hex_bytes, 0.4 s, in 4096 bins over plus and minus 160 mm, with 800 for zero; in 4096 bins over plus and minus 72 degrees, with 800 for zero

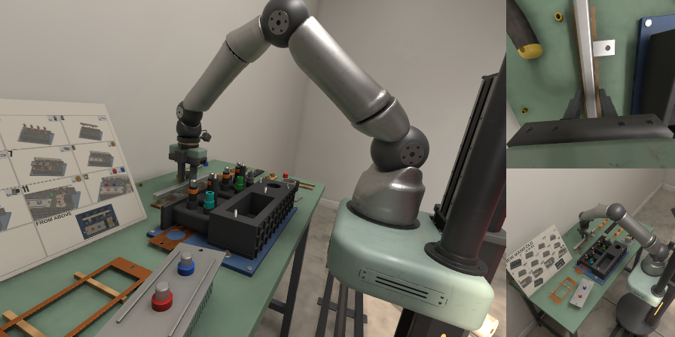R -182 274 757, 1 100 1, 92 0 -39, 30. Base. Camera 311, 3 26 97, 99 -12 0

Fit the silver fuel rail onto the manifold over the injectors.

805803808800800800FF3800800800
